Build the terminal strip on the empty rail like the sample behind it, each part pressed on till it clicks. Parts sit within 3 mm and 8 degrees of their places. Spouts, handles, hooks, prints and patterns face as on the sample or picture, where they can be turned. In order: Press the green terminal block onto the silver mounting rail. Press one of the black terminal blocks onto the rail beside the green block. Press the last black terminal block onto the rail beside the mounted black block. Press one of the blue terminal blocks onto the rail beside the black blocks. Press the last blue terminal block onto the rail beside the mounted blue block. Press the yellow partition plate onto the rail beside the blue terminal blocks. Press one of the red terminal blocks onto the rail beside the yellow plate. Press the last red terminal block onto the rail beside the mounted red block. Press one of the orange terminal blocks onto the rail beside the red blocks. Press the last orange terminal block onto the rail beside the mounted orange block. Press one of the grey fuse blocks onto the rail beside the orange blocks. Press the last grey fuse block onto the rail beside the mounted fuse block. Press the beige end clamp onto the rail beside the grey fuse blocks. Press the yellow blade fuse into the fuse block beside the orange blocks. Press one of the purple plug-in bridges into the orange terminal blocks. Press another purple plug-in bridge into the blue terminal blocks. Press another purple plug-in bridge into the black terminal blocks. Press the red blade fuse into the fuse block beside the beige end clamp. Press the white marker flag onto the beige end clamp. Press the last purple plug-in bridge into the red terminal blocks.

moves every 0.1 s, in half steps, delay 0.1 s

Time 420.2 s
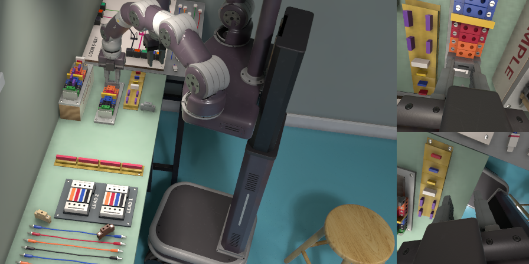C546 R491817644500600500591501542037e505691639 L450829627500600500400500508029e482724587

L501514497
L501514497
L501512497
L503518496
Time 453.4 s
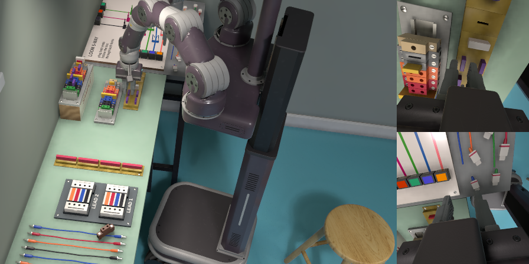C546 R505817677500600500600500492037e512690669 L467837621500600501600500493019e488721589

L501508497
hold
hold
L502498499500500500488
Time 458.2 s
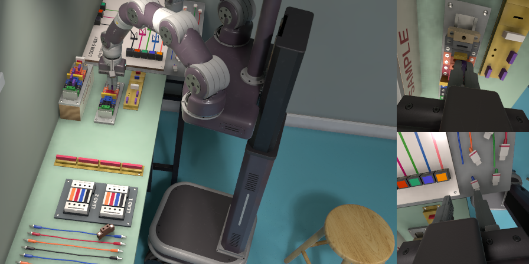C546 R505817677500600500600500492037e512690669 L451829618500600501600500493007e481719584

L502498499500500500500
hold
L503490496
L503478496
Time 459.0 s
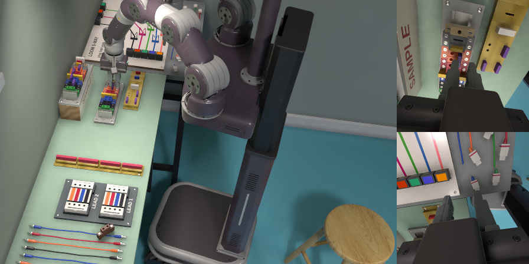C546 R505817677500600500600500492037e512690669 L454824617500600501600500492016e483712583

L555524470500500500504
L538526478
L521518487
L510508493
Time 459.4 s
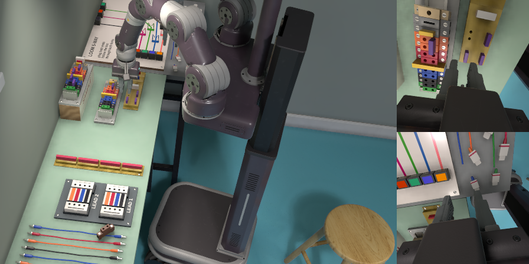C546 R505817677500600500600500492037e512690669 L465828611499600501600501493020e487710583

hold
L501498497
hold
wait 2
L502504499
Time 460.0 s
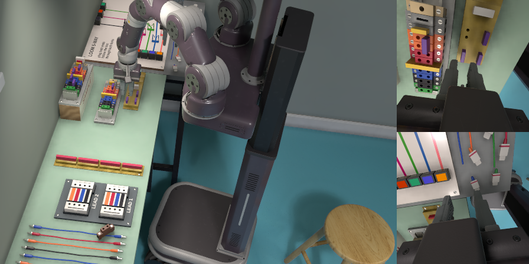C546 R505817677500600500600500492037e512690669 L466828611500600501600500492020e487710583

L501512497
L501520497
L501526497
L502528499
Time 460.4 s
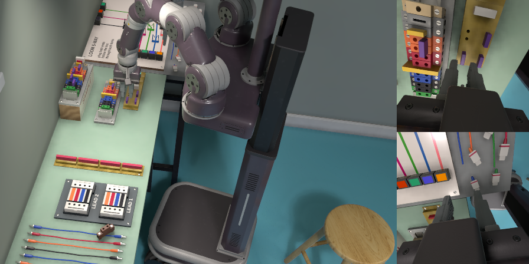C546 R505817677500600500600500492037e512690669 L466832611500600501600500492020e487712583

L502528499
L501526497
L501520497
L501512497
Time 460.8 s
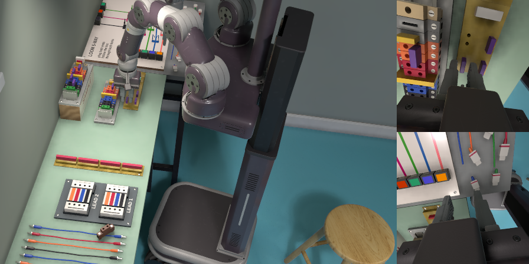C546 R505817677500600500600500492037e512690669 L466838611500600501600500492020e486718585

L502504499
hold
L501500497
L501500497500500500487
hold
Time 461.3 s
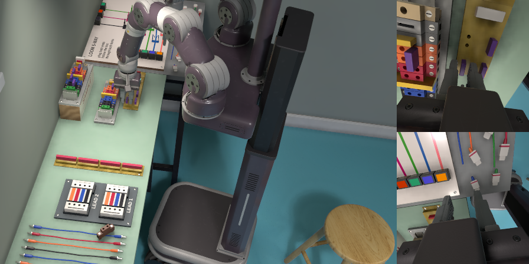C546 R505817677500600500600500492037e512690669 L466839611500600501600500492020e486720585

hold
hold
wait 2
L501482497
L501464497
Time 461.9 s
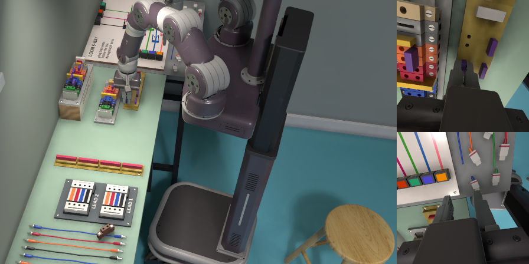C546 R505817677500600500600500492037e512690669 L466839611500600501600500493007e486720585

L499444498
L496432496
L477422489
L456424479
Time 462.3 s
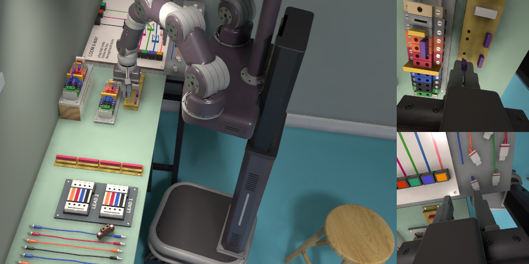C546 R505817677500600500600500492037e512690669 L465829611499600501600501492007e487711583

L434454471
L420488466
L434508471
L454510480
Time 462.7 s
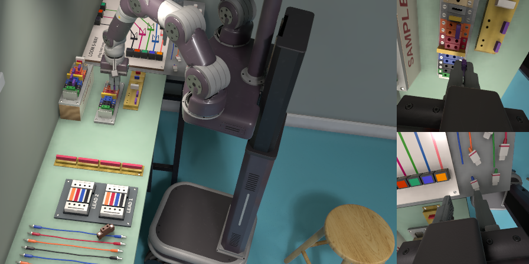C546 R505817677500600500600500492037e512690669 L453819606500600501600500492007e481705576

L479506490
hold
hold
hold
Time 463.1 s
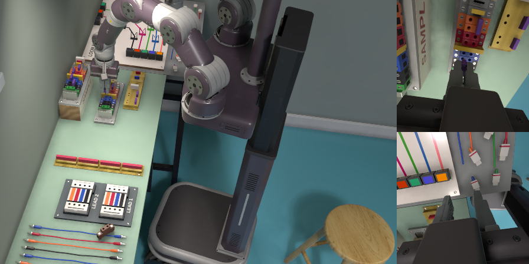C546 R505817678500600500600500492037e512690669 L447821603500600501600500492007e478707575

L501504497
L499512498
L502518499
L502520499
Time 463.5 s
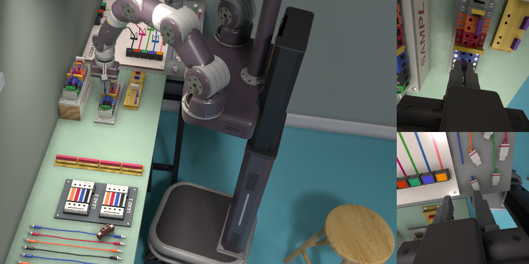C546 R505817677500600500600500492037e512690669 L446822603500600501600500492007e478709575

L501518497
L501516497
L501512497
L502510499
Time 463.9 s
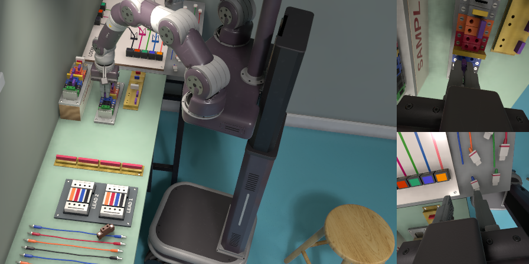C546 R505817677500600500600500492037e512690669 L446826603500600501600500492007e477712576

hold
hold
L501498497
hold
hold
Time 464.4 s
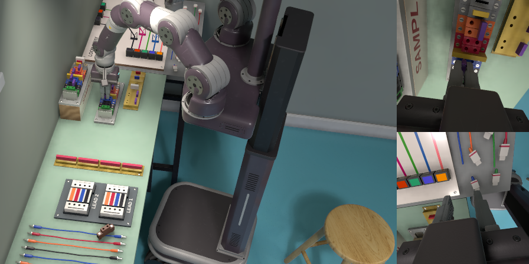C546 R505817677500600500600500492037e512690669 L446828603500600501600500492007e477713576

L501506497
L501512497
L502516499
L502514499
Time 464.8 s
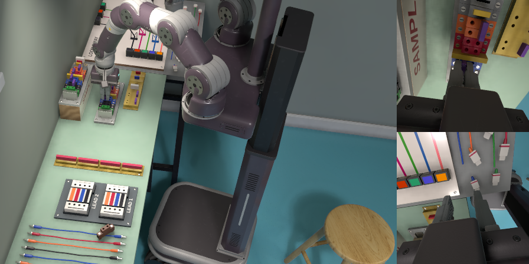C546 R505817677500600500600500492037e512690669 L446829603500600501600500492007e476715576

hold
L501502497
L501498497
L501494497
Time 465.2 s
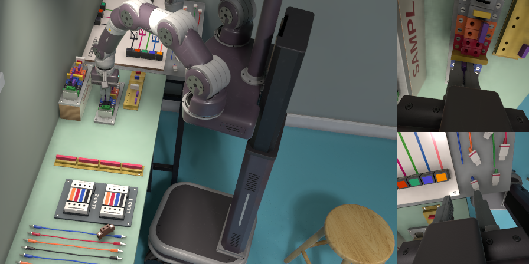C546 R505817677500600500600500492037e512690669 L446830604500600501600500492007e476716576

hold
hold
hold
hold
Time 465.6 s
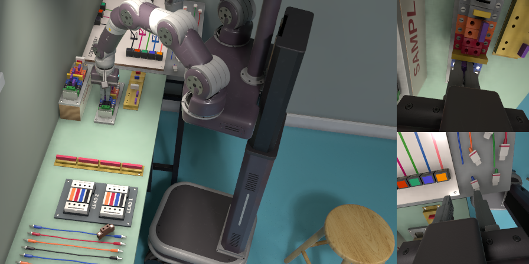C546 R505817677500600500600500492037e512690669 L446830603500600501600500492007e476715576

L501504497
L501512497
L501514497
L501518497
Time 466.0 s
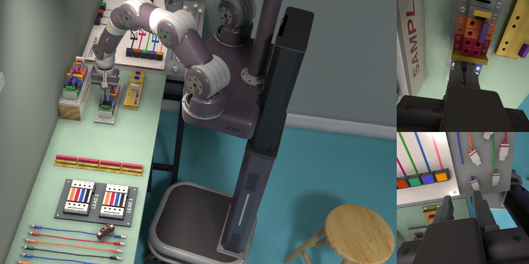C546 R505817677499600500600501492037e512690669 L446830603500600501600500492007e476716576

L501514497
L501508497
L501500497
L501494497
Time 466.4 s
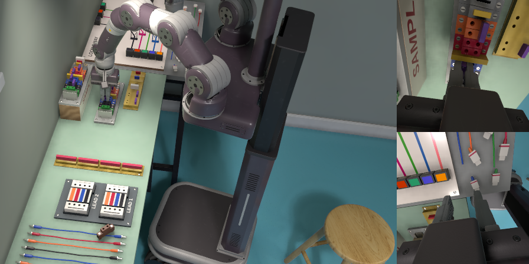C546 R505817677500600500600500492037e512691669 L446830603500600500600500492007e476716576

hold
L503494496
hold
hold
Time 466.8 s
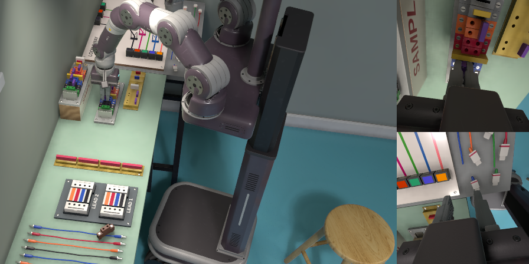C546 R505817677500600500600500492037e512690669 L446830603500600501600500492007e476715576

L501498497500500500508
hold
hold
hold
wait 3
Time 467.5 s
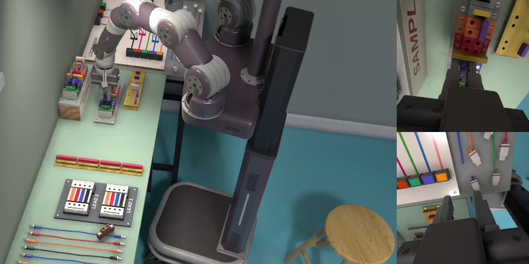C546 R505817677500600500600500492037e512690669 L446830603500600501600500492015e476715576

hold
L502496499
L502484499
L501472497
L501474497
L501484497
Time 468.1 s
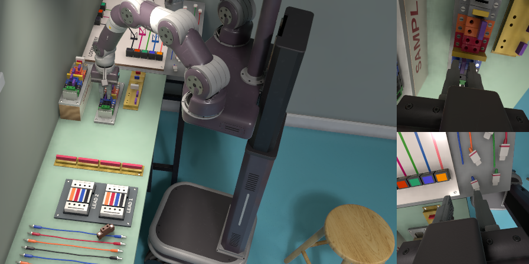C546 R505817677500600500600500492037e512690669 L446827603500600501600500492015e477712576

hold
hold
L501498497500500500485
hold
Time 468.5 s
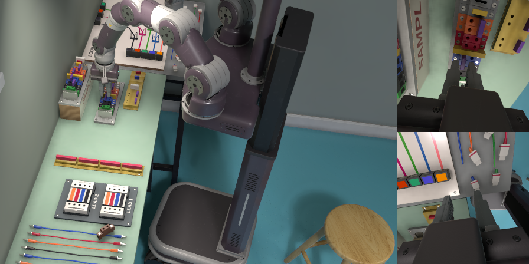C546 R505817677500600500600500492037e512690669 L446825603500600501600500492015e477711575

hold
hold
hold
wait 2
L502504499
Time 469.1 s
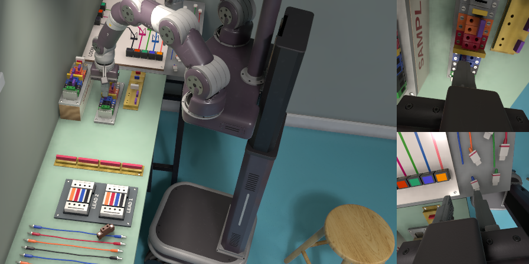C546 R505817677500600500600500492037e512690669 L446825603500600501600500492000e477711575

L502510499
L501516497
L501520497
L501528497
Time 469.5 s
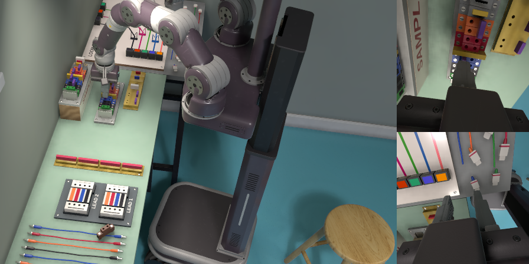C546 R505817677500600500600500492037e512690669 L446826603500600501600500492000e477712576

L501534497
L501528497
L501518497
L501506497
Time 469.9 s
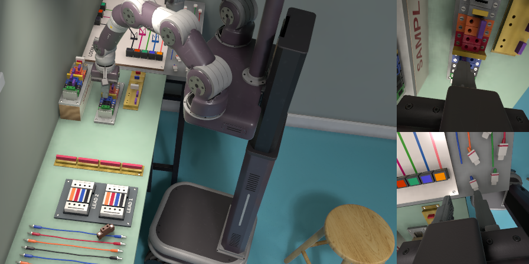C546 R506817677499600500600501492037e512691669 L446826603499600501600501493000e476713576

L501494497
L501490497
hold
hold
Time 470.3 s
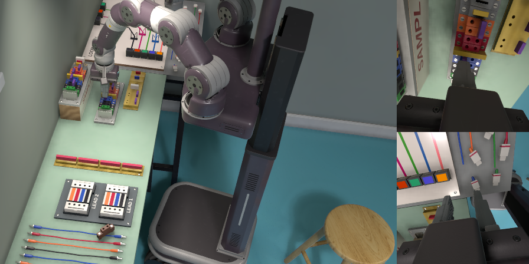C546 R505817678500600500600500492037e512690669 L446826603500600500600500492000e477712576

hold
L509484500
L524472504500500500519
L558476513
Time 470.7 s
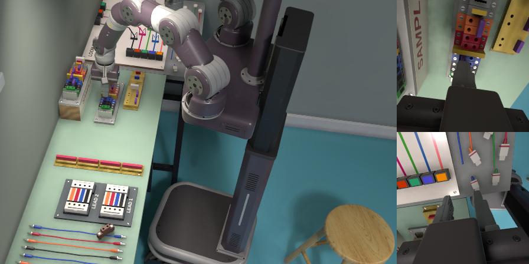C546 R505817677500600500600500492037e512690669 L447824603500600501600500492000e477710575

L589490520
L601510523
L598528520
L574534514
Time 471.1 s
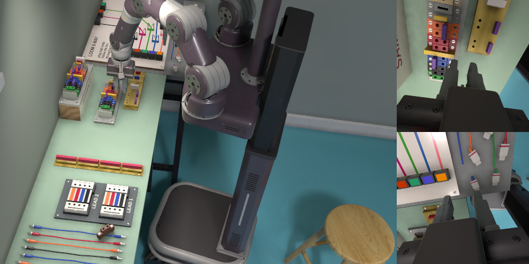C546 R505817677500600500600500492037e512690669 L463822608499600500600501493019e486705580

L547530510
L524518504
hold
hold
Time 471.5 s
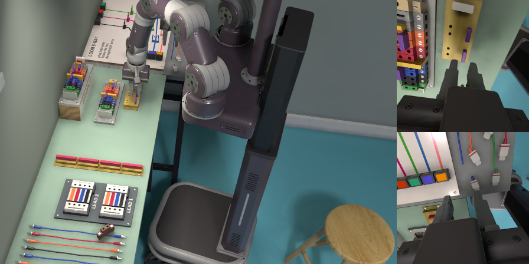C546 R505817677500600500600500492037e512690669 L474828610500600500600500493019e492708584

hold
L501504497
L501512497
L502520499
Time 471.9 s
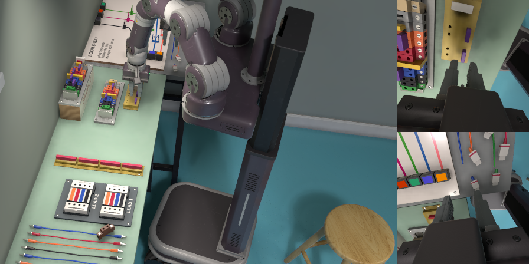C546 R505817677500600500600500492037e512690669 L474829610500600500600500493019e491709584

L502524499
L503528496
L501530497
L502526499
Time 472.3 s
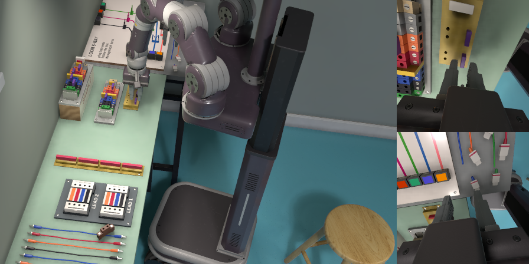C546 R505817677500600500600500492037e512690669 L474834610500600500600500493019e491713586

L502518499
L501510497
L501506497
hold
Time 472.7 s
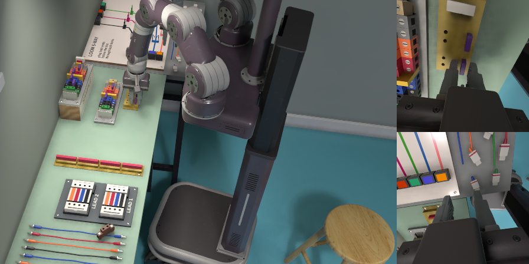C546 R505817677500600500600500492037e512690669 L474839610500600500600500493019e490717587

hold
L501498497500500500488
hold
hold
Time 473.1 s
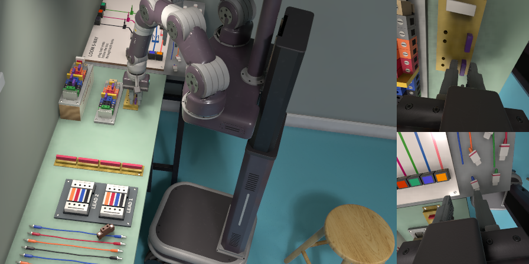C546 R505817677500600500600500492037e512690669 L474839610500600500600500493016e490718587

hold
hold
L502498499500500500497
hold
hold
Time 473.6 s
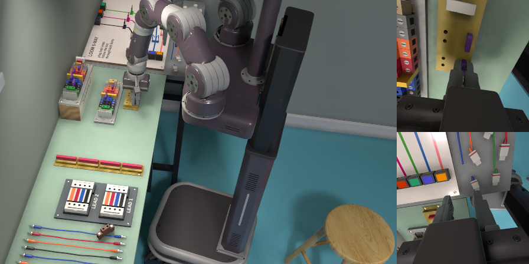C546 R505817677500600500600500492037e512690669 L474839610500600500600500493007e490718587

hold
L501480497
L501458497
L498434496
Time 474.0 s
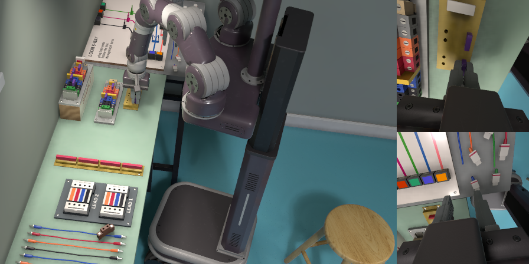C546 R505817677500600500600500492037e512690669 L474836610500600500600500493007e490717586

L489420492
L461420475
L432434458
L413466447
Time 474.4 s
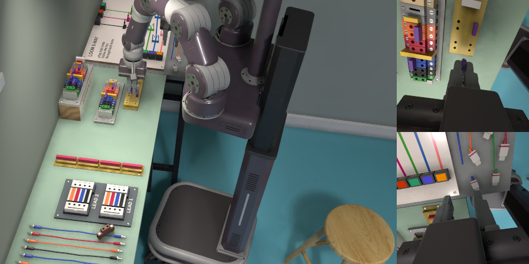C546 R505817677499600500600500492037e512690669 L469821607500600501600500492007e490704581

L408496446500500500500
L426510454
L449512470
L476508483
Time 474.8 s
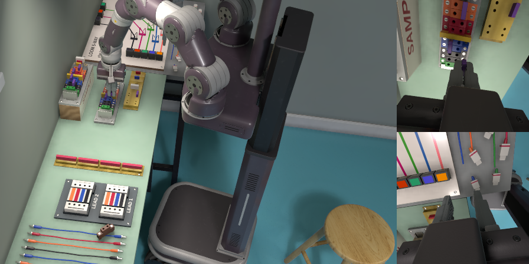C546 R505817677500600500600500492037e512690669 L452820598500600501600500492007e480703573

hold
hold
hold
L501506497
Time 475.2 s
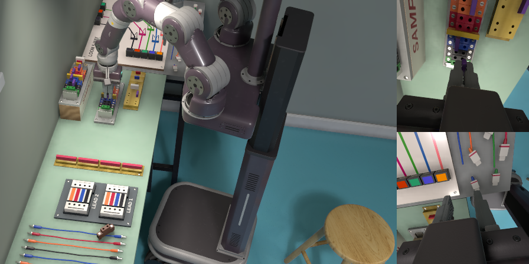C546 R505817678500600500600500492037e512690669 L450820597500600501600500492007e478704572

L501512497
L501518497
L501520497
L501518497
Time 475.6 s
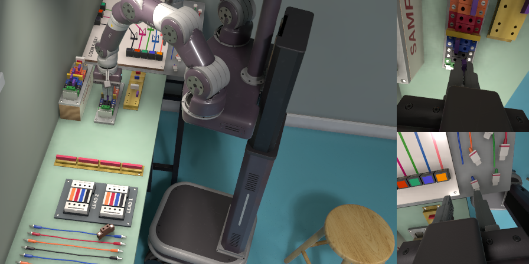C546 R505817677500600500600500492037e512690669 L450824597500600501600500492007e478706572

L502514499
L502512499
L501510497
hold
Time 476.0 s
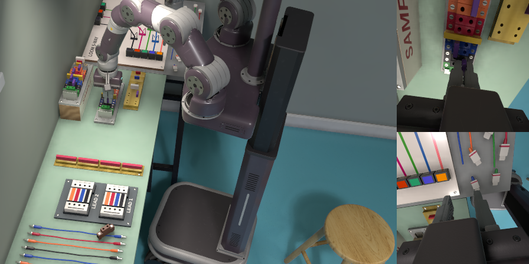C546 R505817677500600500600500492037e512690669 L450827597500600501600500492007e477709573

L501500497
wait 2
L502506499
L502514499
L501516497
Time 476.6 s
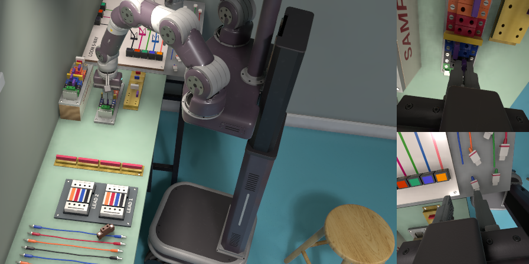C546 R505817677500600500600500492037e512690669 L450829597500600501600500492007e477711573

L501514497
L502520499
L502526499
L501516497
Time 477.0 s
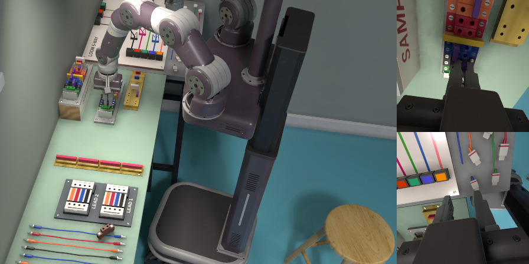C546 R505817677499600500600501492037e512690669 L450830597500600501600500492007e476712574

L501508497
L501500497
L501494497
L501492497
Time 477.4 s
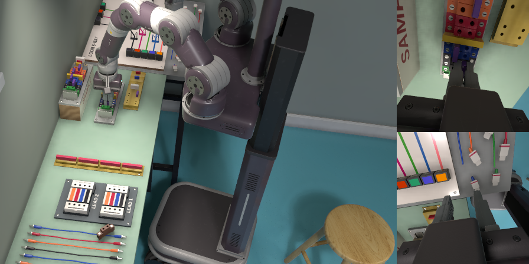C546 R505817678500600500600500492037e512691669 L450830597500600500600500492007e476713574

hold
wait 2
L501498497
hold
hold
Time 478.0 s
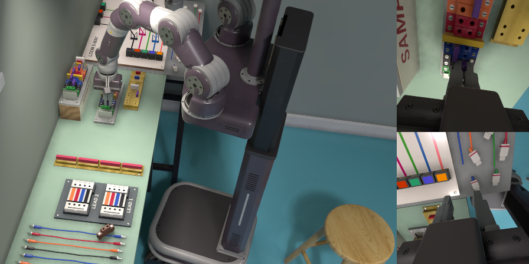C546 R505817678500600500600500492037e512690669 L450830597500600501600500492007e476712574

hold
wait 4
R500498496 L501498497500500500509
R489502487
R474506479
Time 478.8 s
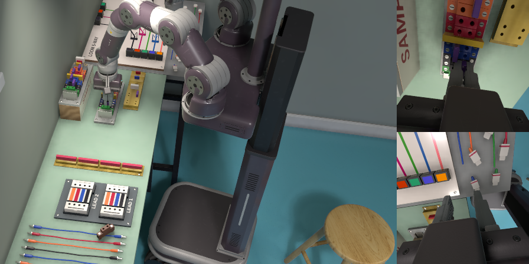C546 R505817677500600500600500492037e512690669 L450830597500600501600500492007e476712574

R454514467
R437520455
R423524445
R414526440 L501496497
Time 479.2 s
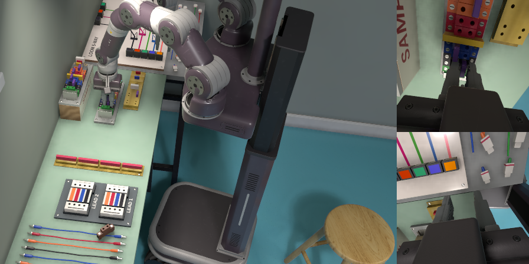C546 R496820671500600500600500492037e504694663 L450830597500600501600500492016e476712574

R418526443 L501480497
R426526450 L503460496
R445520462501502502500 L505440488
R464514473 L509430473
